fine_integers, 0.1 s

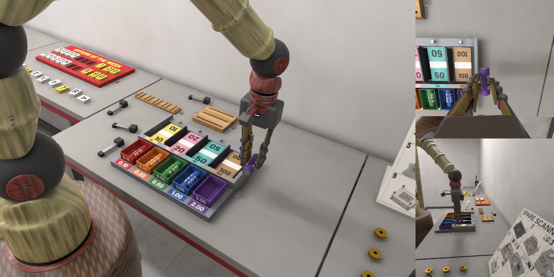R 528 -45 106, 1 0 -100, 47 -88 0, 26. Base. Camera 93 -507 630, 43 68 -60, 86 -51 4
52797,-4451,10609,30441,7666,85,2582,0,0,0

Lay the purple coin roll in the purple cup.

46343,-3245,10524,30596,7217,-15,2017,-13,-5,2
